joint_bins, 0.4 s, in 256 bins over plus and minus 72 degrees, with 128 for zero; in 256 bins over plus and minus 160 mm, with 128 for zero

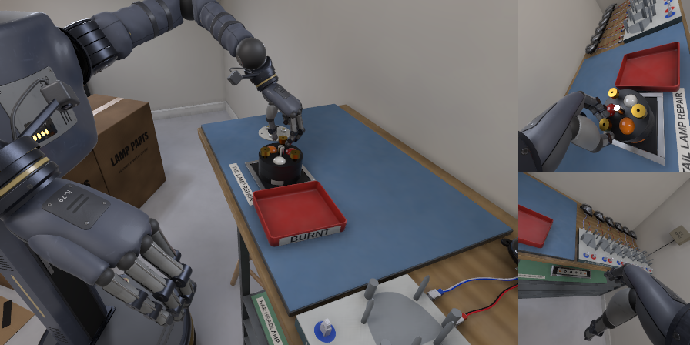R joints 69 70 -45 136 70 -95 58, 430 -262 208, 0 0 -100, 100 0 0, 96, tips 15 -12 123, 21 106 124, 4 106 125, -13 107 122, -28 104 102. L joints 118 62 -127 114 74 -43 39, 537 260 105, 0 0 -100, -94 34 1, 27, tips 15 -26 124, 24 -68 125, 6 -68 125, -10 -40 66, -22 -40 59. Torso joints 692. Base. Camera 595 -430 497, -14 79 -59, 98 18 1

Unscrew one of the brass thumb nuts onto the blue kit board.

128 128 128 128 128 128 128 255 128 128 128 128 128 128 128 128 128 128 128 128 128 128 128 115 129 142 109 188 125 26 71 128 128 128 128 128 128 128 128 128 128 128 128 129 129 129 128 128 128 128
